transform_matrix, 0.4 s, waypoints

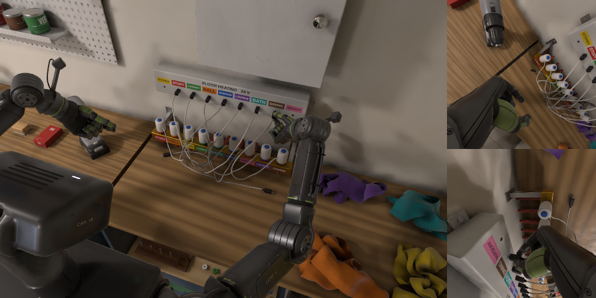R 717 -219 242, 69 72 -5, 1 -8 -100, 1, tips 14 34 124, 16 55 126, 7 45 63, -10 43 55, -22 42 51. L 441 217 299, 24 -86 -44, -36 -51 78, 16, tips 15 -25 124, 15 -68 126, 6 -44 74, -10 -40 66, -21 -39 59. Base. Camera -59 -299 875, 66 22 -72, 33 -94 1
right matrix: 0.719 0.011 0.695 0.717 -0.692 -0.078 0.717 -0.219 0.062 -0.997 -0.049 0.242; gripper: 0.001; thumb: 0.014 0.034 0.124; index: 0.016 0.055 0.126; middle: 0.007 0.045 0.063; ring: -0.010 0.043 0.055; little: -0.022 0.042 0.051
left matrix: 0.900 -0.363 0.241 0.441 0.027 -0.505 -0.863 0.217 0.435 0.783 -0.445 0.299; gripper: 0.016; thumb: 0.015 -0.025 0.124; index: 0.015 -0.068 0.126; middle: 0.006 -0.044 0.074; ring: -0.010 -0.040 0.066; little: -0.021 -0.039 0.059
base: 0.000 0.000 0.000

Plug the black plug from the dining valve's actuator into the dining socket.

right matrix: 0.718 0.014 0.696 0.722 -0.693 -0.077 0.717 -0.217 0.064 -0.997 -0.045 0.245; gripper: 0.000; thumb: 0.019 0.060 0.113; index: 0.021 0.027 0.112; ring: -0.010 0.043 0.056; little: -0.021 0.042 0.051
left little: -0.022 -0.039 0.059
